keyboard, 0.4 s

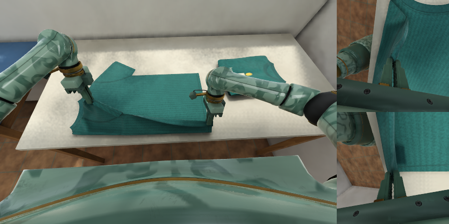R 184 557 245, 2 92 -39, -5 39 92, 6. L -323 461 300, 2 96 -29, -5 29 96, 5. Base. Camera 1426, 0 89 47, 100 0 0

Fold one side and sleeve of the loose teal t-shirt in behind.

R> a1 f9 w11 k3 L> a1 f31 w34 i2 z2
